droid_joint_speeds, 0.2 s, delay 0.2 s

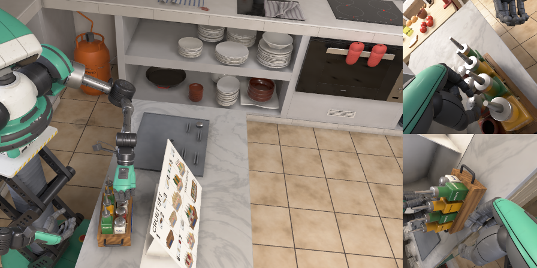R joints -52 67 24 126 121 -37 52, 322 -194 139, -2 100 -7, 68 -4 -74, 30, tips 15 24 125, 21 70 125, 4 69 125, -12 70 122, -28 72 109. L joints 61 30 -70 100 69 -62 -7, 443 -40 121, 0 2 -100, -34 94 2, 10, tips 16 -29 124, 15 -64 124, 6 -44 72, -10 -40 65, -22 -39 58. Torso joints 348. Base. Camera 917 -818 1232, -19 73 -66, 94 32 9

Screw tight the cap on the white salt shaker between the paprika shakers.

[-0.03, -0.02, 0.03, 0.02, -0.02, -0.01, 0.00, 0.68, 0.000, 0.000, 0.000, 0.000, 0.000, 0.000, 0.000, 0.000, 0.000, 0.000, 0.000, 0.000, 0.000, 0.000, 0.000, 0.01, 0.14, 0.01, 0.32, -0.31, 0.15, 0.75, 0.90, -0.001, 0.008, 0.002, -0.002, -0.011, 0.002, 0.000, 0.000, 0.006, 0.000, 0.000, 0.005, 0.000, 0.000, 0.000, 0.001, 0.000, 0.000, 0.00]
